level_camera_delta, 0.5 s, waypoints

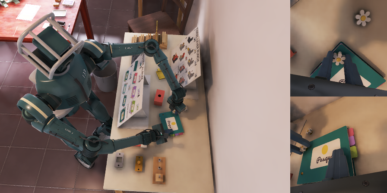R 172 1325 583, 73 52 44, 28 36 -89, 0. L 205 1321 713, 0 100 0, 65 0 -76, 23. Base. Camera 1354, 1 85 53, 100 -2 0

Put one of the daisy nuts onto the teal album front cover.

R499503499500500501500 L500500500500624500477 B500500500
